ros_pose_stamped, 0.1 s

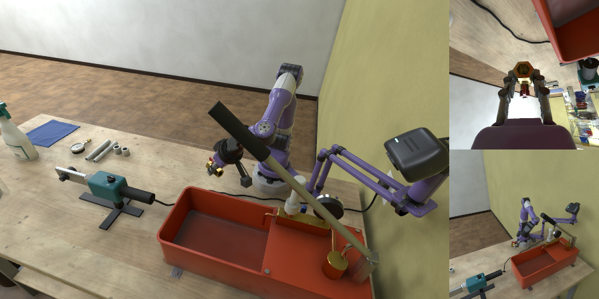R 244 8 174, 12 -48 -87, 97 24 0, 27. Camera 471 497 684, -36 -69 -63, -89 45 2
pose: {position: {x: 0.2438, y: 0.0084, z: 0.1743}, orientation: {x: 0.595, y: 0.761, z: -0.158, w: 0.204}}
gripper: {position: 0.0269}

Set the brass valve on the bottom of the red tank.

pose: {position: {x: 0.2468, y: 0.0326, z: 0.1802}, orientation: {x: 0.529, y: 0.808, z: -0.141, w: 0.217}}
gripper: {position: 0.0003}
